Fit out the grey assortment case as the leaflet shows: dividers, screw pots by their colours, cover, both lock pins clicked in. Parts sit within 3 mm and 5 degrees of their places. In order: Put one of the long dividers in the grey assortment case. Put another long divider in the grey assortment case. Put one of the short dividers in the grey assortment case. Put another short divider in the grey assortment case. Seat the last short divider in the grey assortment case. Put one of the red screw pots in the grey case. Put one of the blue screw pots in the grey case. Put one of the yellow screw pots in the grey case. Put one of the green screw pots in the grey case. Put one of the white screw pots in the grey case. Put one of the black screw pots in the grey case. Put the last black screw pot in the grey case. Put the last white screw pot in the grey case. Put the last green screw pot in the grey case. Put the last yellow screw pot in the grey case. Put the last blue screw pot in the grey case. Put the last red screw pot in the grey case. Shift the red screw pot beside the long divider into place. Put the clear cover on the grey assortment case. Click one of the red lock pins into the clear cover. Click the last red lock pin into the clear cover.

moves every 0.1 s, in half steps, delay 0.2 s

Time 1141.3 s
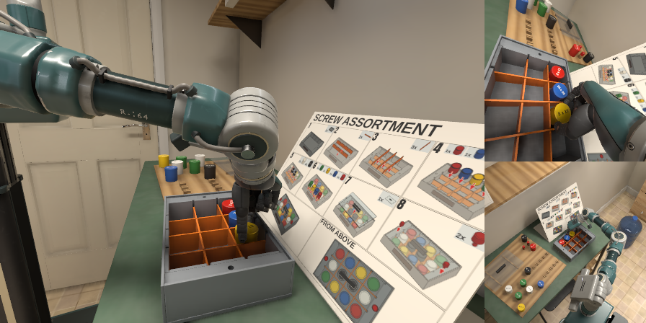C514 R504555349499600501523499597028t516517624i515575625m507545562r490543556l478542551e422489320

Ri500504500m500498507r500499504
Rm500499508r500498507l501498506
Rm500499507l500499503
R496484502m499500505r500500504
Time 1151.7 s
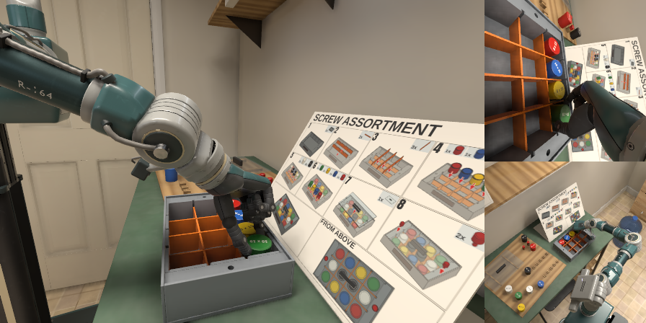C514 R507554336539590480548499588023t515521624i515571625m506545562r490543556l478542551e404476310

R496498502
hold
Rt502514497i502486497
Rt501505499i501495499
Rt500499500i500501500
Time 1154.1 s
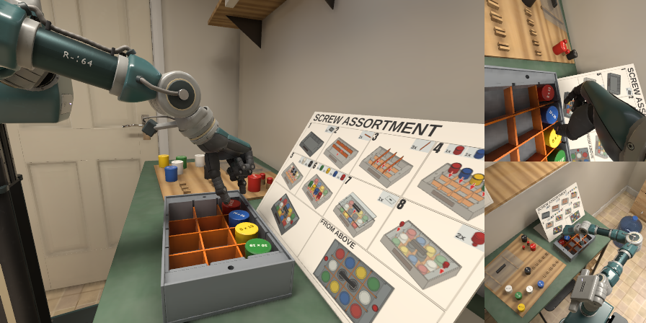C514 R496543369530594483552499586029t515517624i515577625m506543573r490540564l478540557e406476311

R466498609506504508500r500500501
R464498610505504509500
R466498609504504507500e556540534
R464498610505506506500l501499501e556538539
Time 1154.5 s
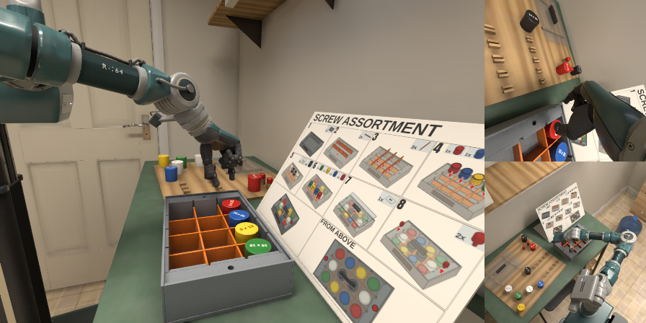C514 R489543392524596485554499584029t515517624i515577625m506543574r490540566l478540558e416483316

R464496610505506506500e560538548
R464498610505504506500
R466498609504504507500
R463498608505504506500
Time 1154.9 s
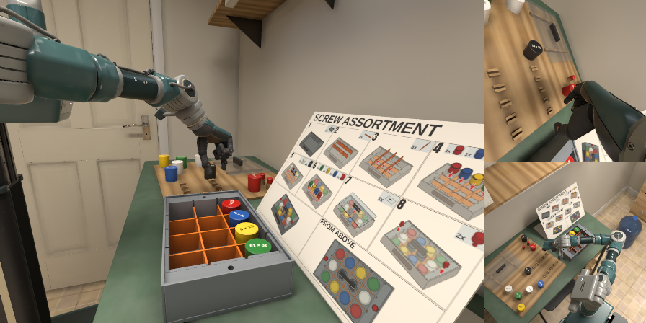C514 R482543414519597487558500582029t515517624i515577625m506543574r490540566l479539559e428492326

R464498610505504506500
R465498608505504506500
R466498609505504506500e551532591
R463498608505504506500e544528592
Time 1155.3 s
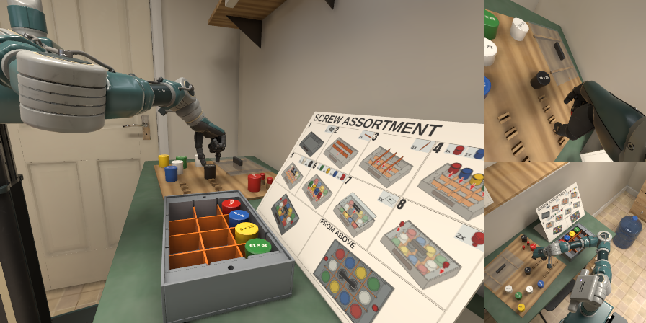C514 R474543437513599491560500580029t515517624i515577625m506543574r490540566l479539559e440501342

R464498610505504504500e539526599
R463498608505504504500e532526603
R466498609505504506500e526524604
R465498608505504506500e519522603
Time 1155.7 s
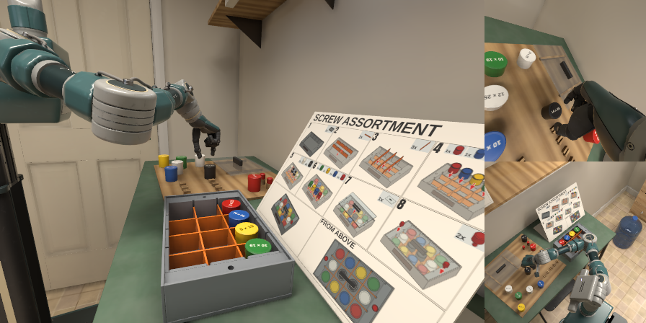C514 R467543460508599494562500578029t515517624i515577625m506543574r490540566l479539559e449507363

R465500608507506505500e511518602
R465506608507506505500e505516603
R465512603507504505500
R473524579
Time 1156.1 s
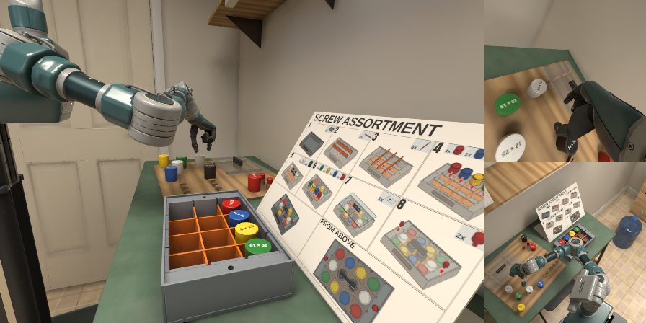C514 R460543482503600498565500576029t515517624i515577625m506543574r490540566l479539559e452510385

R482534548503502501500
R492526520
R496510506
hold
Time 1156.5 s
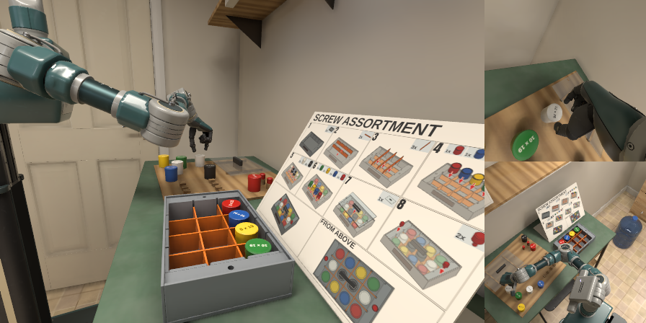C514 R455549496500600500567500575029t515517624i515577625m506543574r490540566l479539559e450514396

hold
R492508502t499496500i500504500
R489518501
R489524501t500497500
